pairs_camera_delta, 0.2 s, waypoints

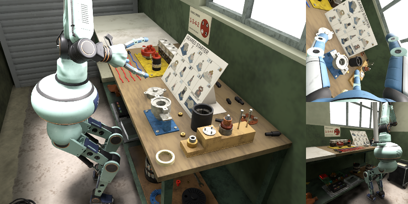R -58 -178 1047, 73 -1 69, 69 1 -73, 142, tips 0 -82 147, 71 41 147, -71 41 147. Base. Camera 1509, 0 -84 -55

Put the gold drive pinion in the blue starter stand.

position x=+0 y=+0 z=+0 | base forward=+16 left=+2 turn_left=+4.8
